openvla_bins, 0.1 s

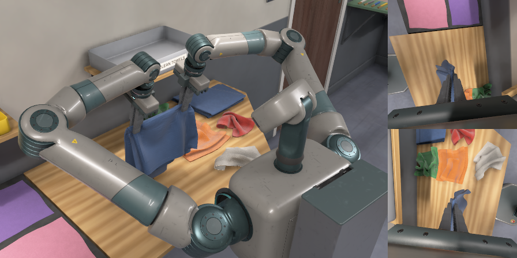R -39 -81 1366, -22 65 72, 64 66 -40, 7. L -193 -3 1251, -22 65 73, -64 -66 40, 8. Base. Camera 1015, 0 -83 -56

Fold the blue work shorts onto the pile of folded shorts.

128 128 129 128 128 128 10 128 128 128 128 128 128 13 128 128 128
